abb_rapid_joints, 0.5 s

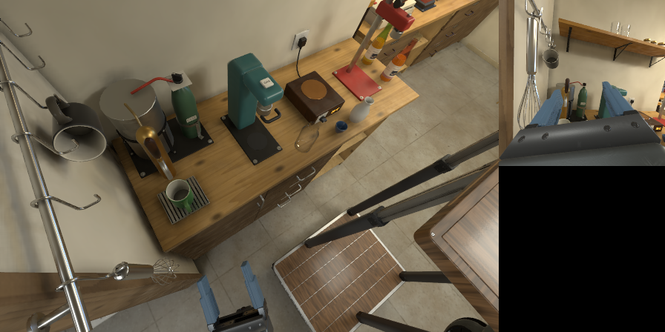R joints -24 49 64 127 82 30 7, 637 -390 1284, -17 -95 26, -92 25 31, 75. Torso joints 376. Camera 626 -390 1749, -29 -32 -90, -83 55 8
MoveAbsJ [-23.9,49.4,64.0,127.1,81.8,30.0,6.5], vmax, fine, tool0;
g_MoveTo 74.8;
Set_torso [375.6];

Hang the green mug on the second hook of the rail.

MoveAbsJ [-20.2,59.9,69.2,130.7,110.2,39.6,-27.4], vmax, fine, tool0;
g_MoveTo 93.8;
